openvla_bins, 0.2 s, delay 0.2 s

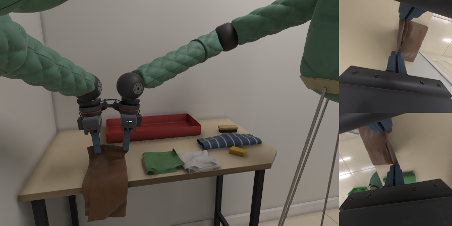R -150 114 814, -11 96 25, -22 -27 94, 2. L -241 119 795, 7 95 29, 22 27 -94, 3. Base. Camera 417, 0 -96 -28

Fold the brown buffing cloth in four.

125 121 137 128 128 128 0 126 120 137 128 128 128 0 128 128 128
